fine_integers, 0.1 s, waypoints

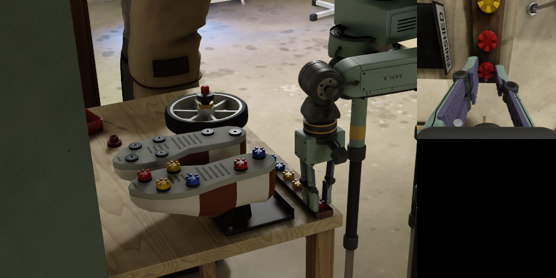R 525 281 35, 0 0 -100, -100 6 0, 23. Base. Camera 1219 1278 756, -38 -82 -44, -90 44 -5
52476,28149,3465,21515,-22832,-16,2329,0,0,0

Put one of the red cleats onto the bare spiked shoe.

52495,28160,7433,21334,-23047,7,1744,51,-19,1
